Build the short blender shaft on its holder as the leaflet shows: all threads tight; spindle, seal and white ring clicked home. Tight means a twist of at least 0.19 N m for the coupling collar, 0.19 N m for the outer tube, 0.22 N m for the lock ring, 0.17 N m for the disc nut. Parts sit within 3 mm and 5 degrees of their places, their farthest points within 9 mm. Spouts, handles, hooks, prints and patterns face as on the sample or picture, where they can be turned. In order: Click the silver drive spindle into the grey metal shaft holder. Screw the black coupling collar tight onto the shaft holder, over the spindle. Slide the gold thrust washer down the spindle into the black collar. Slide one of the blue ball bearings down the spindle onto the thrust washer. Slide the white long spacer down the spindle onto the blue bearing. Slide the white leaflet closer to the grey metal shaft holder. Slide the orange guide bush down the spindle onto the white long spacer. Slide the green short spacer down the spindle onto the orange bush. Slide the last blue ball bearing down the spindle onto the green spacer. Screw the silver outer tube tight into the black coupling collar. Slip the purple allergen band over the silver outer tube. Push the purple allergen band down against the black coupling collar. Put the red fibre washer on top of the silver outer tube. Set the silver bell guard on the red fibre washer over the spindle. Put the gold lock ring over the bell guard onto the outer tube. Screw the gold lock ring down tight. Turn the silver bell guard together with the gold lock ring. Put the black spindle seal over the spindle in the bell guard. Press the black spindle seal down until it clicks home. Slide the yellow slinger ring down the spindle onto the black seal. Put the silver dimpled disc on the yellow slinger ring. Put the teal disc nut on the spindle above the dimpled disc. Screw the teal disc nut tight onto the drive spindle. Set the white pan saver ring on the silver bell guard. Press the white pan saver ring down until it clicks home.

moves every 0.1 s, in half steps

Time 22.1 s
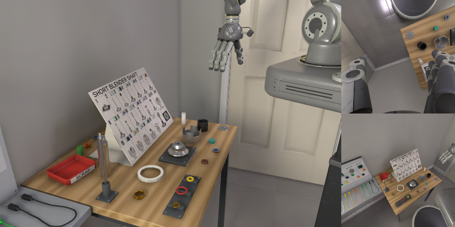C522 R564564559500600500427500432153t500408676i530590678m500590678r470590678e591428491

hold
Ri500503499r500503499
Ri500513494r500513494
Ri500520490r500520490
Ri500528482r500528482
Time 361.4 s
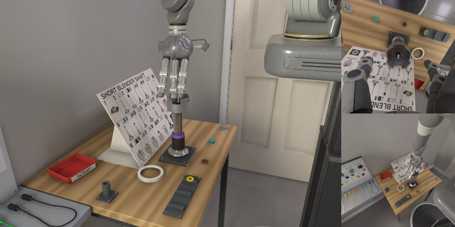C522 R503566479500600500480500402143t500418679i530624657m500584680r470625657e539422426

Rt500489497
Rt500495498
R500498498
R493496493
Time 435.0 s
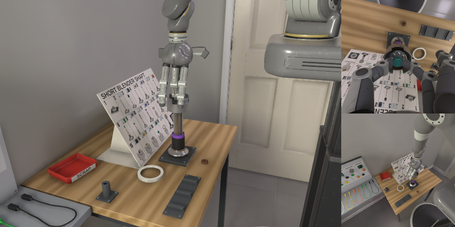C522 R503572478500600500466500406019t500477676i530598675m500519678r470595676e534427423

R498502500500596500500
R498500500500598500500
R500500500500598500500
R500502500498598500500
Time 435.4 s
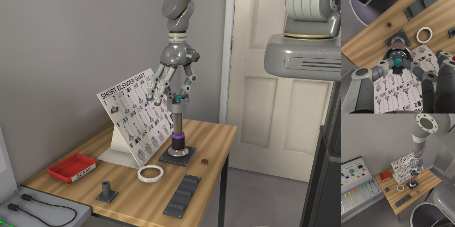C522 R503572478500600500411500455019t500477676i530598675m500519678r470595676e533430418

R498502500498598500500
R498500500500596500500
R500500500500596500500
R500502500500584500500
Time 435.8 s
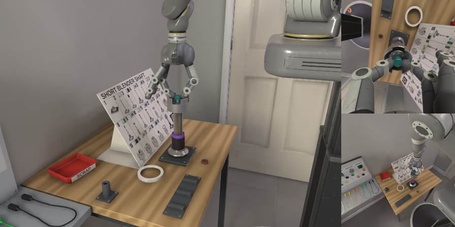C522 R503572478500600500403500526019t500477676i530598675m500519678r470595676e532433415

R500502502500566500500
R500500500500538500500
hold
R500502500
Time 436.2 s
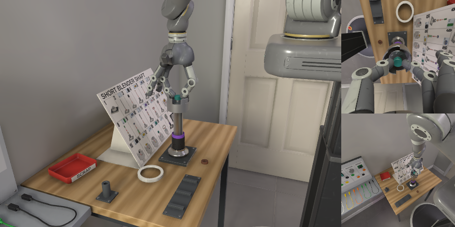C522 R503572478500600500412500548019t500477676i530598675m500519678r470595676e531434414

R500502500500500500500
hold
Rt500509497i500499500m500488495
Rt500504499m500495498
Rt500499500i500501500m500501500
Rt500498500i500501500m500501500
R498500500t500498500m500501500
R500492500
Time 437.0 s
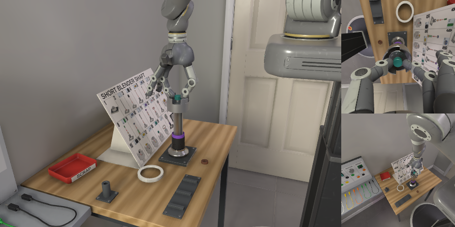C522 R503572478500600500412500548023t500475676i530599675m500521678r470595676e531434414

R500482500500498500500
R500484500500480500500i500503498m500501500r500504498
R500494502500456500500i500513492r500516491e504494504
R500500500500432500500i500515491r500517491
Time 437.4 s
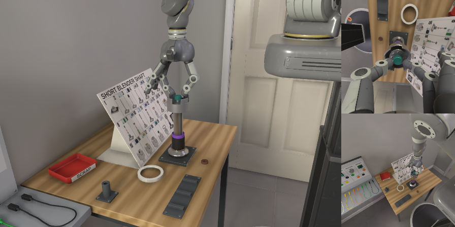C522 R503569478500600500404500526024t500475676i530605671m500522678r470603672e533432414

R498500500500412500500i500516489m500501500r500516490
R500500500500404500500i500513490r500515489
R502500500500402500500i500511491r500512491
R500500498500402500500r500509492
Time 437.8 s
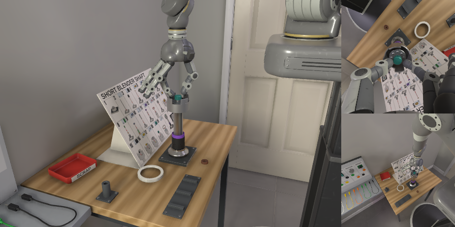C522 R503569478500600500411500455024t500475676i530621660m500523678r470621660e534429418

R500500498500402500500i500505496r500505496
R500500500500402500500
R502500500500402500500
R502500500500402500500
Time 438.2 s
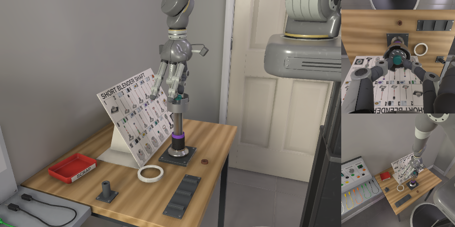C522 R503570478500600500467500406025t500475676i530625657m500523678r470625657e536425423

R502500500500400500500
R502500500500398500500
R500498500500396500500
R502500500500396500500
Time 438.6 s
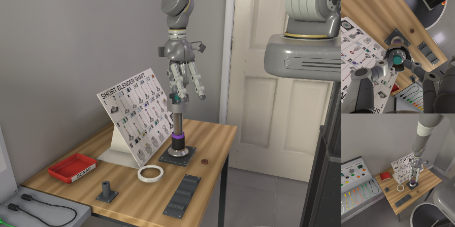C522 R503569478500600500544500410025t500475676i530625657m500523678r470625657e537422429

R502500500500398502500
R502500500500398502500
R502500502500398500500
R500500502500398500500
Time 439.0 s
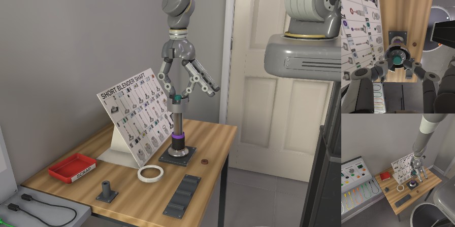C522 R504570478500600500595500468025t500475676i530625657m500523678r470625657e539418436

R500500500500398500500
R500498500500398500500
R500498502500398500500
R500500502500406500500
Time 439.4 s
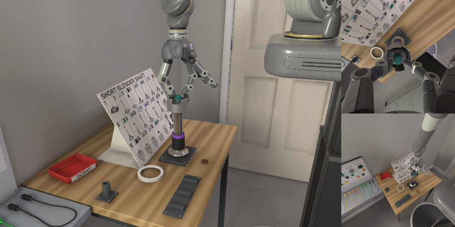C522 R504569478500600500589500545025t500475676i530625657m500523678r470625657e541416443

R500500500500424502500
R500504500500450502500
R502514500500478500500
R500518500t500505500m500495500
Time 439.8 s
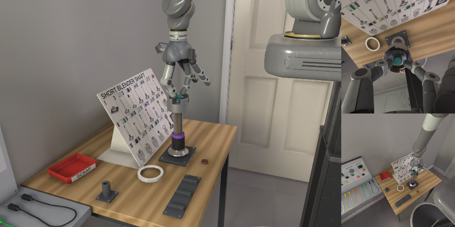C522 R504571478500600500571500571024t500475676i530625657m500523678r470625657e541416447

R500512500
hold
Rt500502499i500499501m500496498
Rt500506497i500496503m500490496r500496503
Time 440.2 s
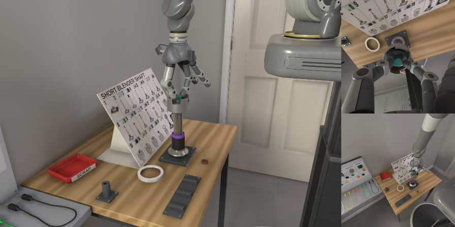C522 R503572478500600500571500570020t500477676i530625657m500520678r470625657e540417448

Rt500510496i500492507m500484494r500492507
R500500500i500492506m500485494r500492507
Rt500511496i500492506r500492506
Ri500492506r500492506
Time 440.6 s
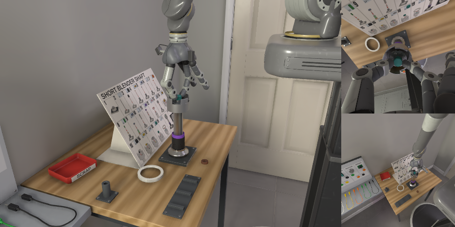C522 R503572478500600500571500570019t500478675i530615665m500519677r470614666e540417448

Ri500492505r500492505
Ri500492505r500492505
R500500500500510500500i500492505r500492505
R500500500500534500500i500492505r500492505
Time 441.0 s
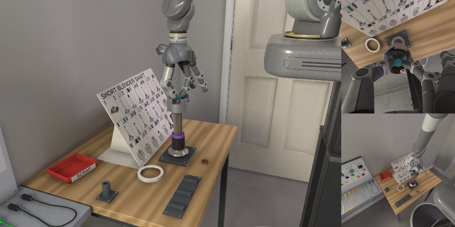C522 R503572478500600500576500565018t500478675i530605671m500519677r470605671e540417448

R500500500500560500500i500492505r500493504
R500500500500584500500
R500500500500598500500
R502500500500602500500
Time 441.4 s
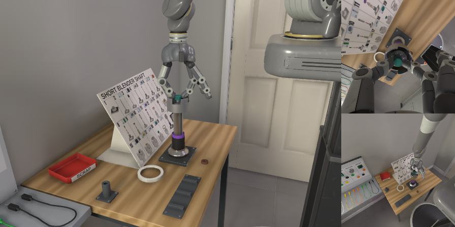C522 R503572478499600500600501505018t500478675i530599675m500519677r470600674e539418442

R502500498500602498500r500498501
R502500498500602498500
R502500498500602500500
R502500498500602500500
